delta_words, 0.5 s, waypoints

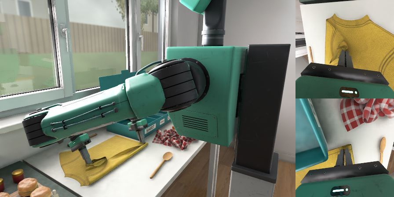R -32 516 1062, 27 94 -19, 78 -34 -53, 5. L -280 513 841, 46 83 -32, -69 56 47, 2. Base. Camera 543, 0 24 97, 100 0 0

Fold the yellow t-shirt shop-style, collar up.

R down 3 tipaway 0 open 1 L left 3 down 10 away 1 tipright 1 close 2 B500500500
